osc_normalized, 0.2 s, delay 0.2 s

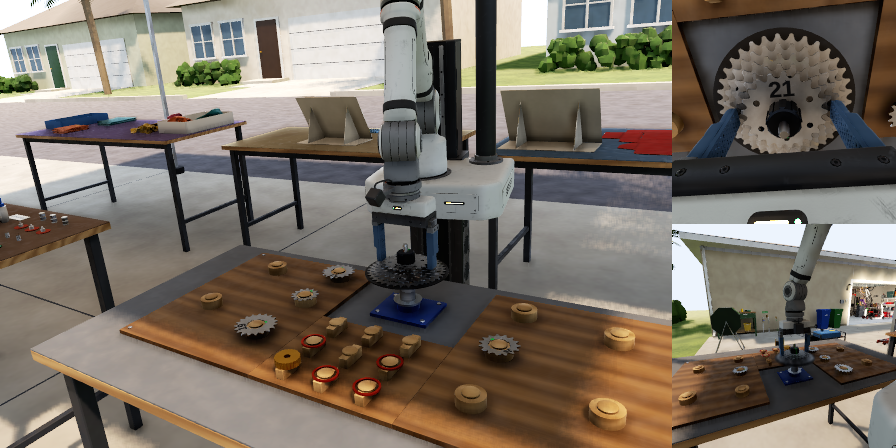R 501 89 105, 0 0 -100, -19 -98 0, 96. Base. Camera 1446 383 514, -86 -40 -32, -39 92 -9

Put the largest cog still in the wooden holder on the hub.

[0.001, 0.000, 0.100, 0.000, 0.000, 0.000, -0.75, 0.000, 0.000, 0.000]
